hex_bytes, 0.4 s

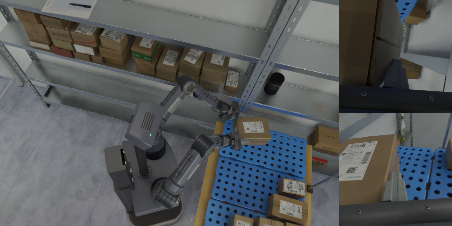R 530 1573 675, 92 35 15, 13 6 -99, 0. L 546 1572 847, 92 35 -18, 17 6 98, 0. Base. Camera 2583, 2 87 49, 100 -2 0

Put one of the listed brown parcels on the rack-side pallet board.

5EC775B136268378ACFF39B19D8B809CE8118ABFD5800800800
